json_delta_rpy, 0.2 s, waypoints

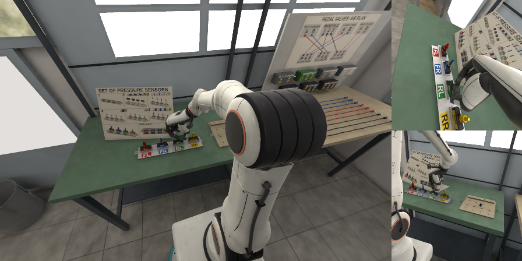R 557 69 916, -2 1 -100, 64 77 -1, 0, tips 24 51 154, 26 81 156, 9 62 91, -14 58 81, -31 59 73. Base. Camera 19 132 1492, 68 -21 -70, -30 -95 0

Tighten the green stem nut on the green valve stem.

{"arm": {"position": {"x": -0.4, "y": -1.2, "z": 0.3}, "rotation": {"roll": -0.2, "pitch": -1.0, "yaw": -15.7}, "thumb": {"thumb_x": 1.3, "thumb_y": 9.6, "thumb_z": -4.0}, "index": {"index_x": 1.6, "index_y": -9.9, "index_z": -4.6}, "middle": {"middle_x": 0.0, "middle_y": 0.5, "middle_z": -1.0}, "ring": {"ring_x": -0.4, "ring_y": 1.8, "ring_z": -0.9}, "little": {"little_x": 0.4, "little_y": 0.5, "little_z": -1.1}}, "base": {"forward": 0.0, "left": 0.1, "turn_left": 0.0}}
